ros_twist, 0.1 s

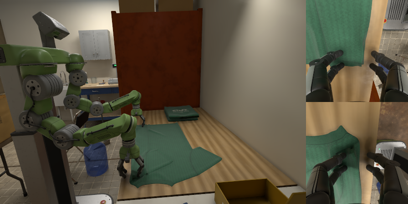R 444 -270 18, 0 0 -100, -100 1 0, 49, tips 19 -33 147, 18 32 147, -18 32 147, -18 -34 146. L 455 314 20, 1 0 -100, -100 1 -1, 67, tips 18 42 147, 18 -41 146, -18 -41 147, -18 42 147. Base. Camera 528 -935 533, 5 97 -25, 100 -6 -5

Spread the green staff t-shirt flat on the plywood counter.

right_twist: {linear: {x: -0.021, y: -0.004, z: -0.005}, angular: {x: 0.00, y: 0.00, z: 0.00}}
right_gripper: {position: 0.043}
right_thumb: {thumb_x: 0.000, thumb_y: 0.035, thumb_z: -0.015}
right_index: {index_x: 0.000, index_y: -0.046, index_z: -0.010}
right_middle: {middle_x: 0.000, middle_y: -0.051, middle_z: -0.010}
right_ring: {ring_x: 0.000, ring_y: 0.047, ring_z: -0.010}
left_twist: {linear: {x: -0.023, y: 0.001, z: 0.001}, angular: {x: 0.00, y: 0.00, z: 0.00}}
left_gripper: {position: 0.067}
left_thumb: {thumb_x: 0.000, thumb_y: 0.000, thumb_z: 0.000}
left_index: {index_x: 0.000, index_y: -0.003, index_z: 0.011}
left_middle: {middle_x: 0.000, middle_y: -0.002, middle_z: -0.011}
left_ring: {ring_x: 0.000, ring_y: 0.000, ring_z: 0.000}
cmd_vel: {linear: {x: 0.000, y: 0.000}, angular: {z: 0.00}}
